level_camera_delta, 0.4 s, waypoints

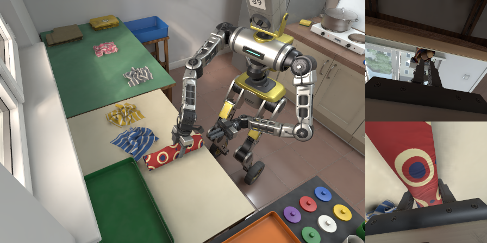R -21 897 676, -22 97 -13, 49 0 -87, 51. L 149 896 769, -87 0 -49, 49 -1 -87, 10. Base. Camera 919, 0 72 70, 100 0 0

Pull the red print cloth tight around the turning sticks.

R500501501500500500515 L500500500500500500500
